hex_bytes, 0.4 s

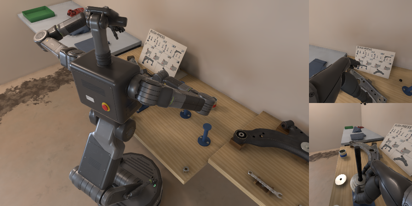R -123 913 1127, -63 77 -10, -18 -2 98, 26, tips 18 19 108, 16 75 108, 6 45 62, -10 43 56, -22 42 51. L -233 661 1373, 56 82 -14, -24 0 -97, 96, tips 15 12 123, 21 -106 124, 4 -106 125, -13 -107 122, -28 -104 102. Base. Camera 1833, -1 68 73, 100 1 0

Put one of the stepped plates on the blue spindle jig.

5F47EDA69800800800E1F800800800800800800800800800800800800800800800800800800800800800000800800800800800800800800800800800800800800800800800800
